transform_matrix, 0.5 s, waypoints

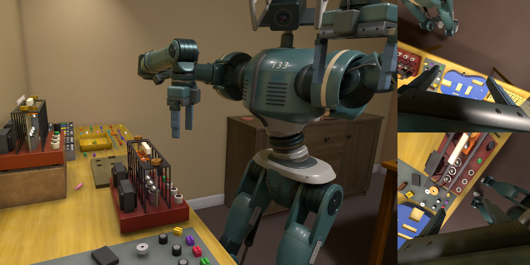R 380 -40 250, 0 0 -100, -78 -62 0, 89. L 252 332 408, 0 0 -100, 0 100 0, 110. Base. Camera 767 612 437, -54 -80 -25, -83 56 2
right matrix: 0.621 -0.784 0.000 0.380 -0.784 -0.621 -0.002 -0.040 0.002 0.002 -1.000 0.250; gripper: 0.089
left matrix: -1.000 -0.002 0.002 0.252 -0.002 1.000 -0.001 0.332 -0.002 -0.001 -1.000 0.408; gripper: 0.110
base: 0.000 0.000 0.000

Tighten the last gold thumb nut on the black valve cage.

done
